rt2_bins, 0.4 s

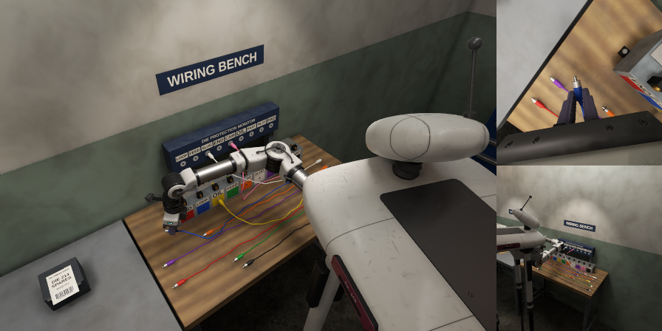R 527 529 978, 4 17 -98, 96 -27 0, 13. Base. Camera -212 439 1872, 73 -19 -65, -26 -97 -1

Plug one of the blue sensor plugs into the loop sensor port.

0 139 68 110 128 128 31 254 128 128 128
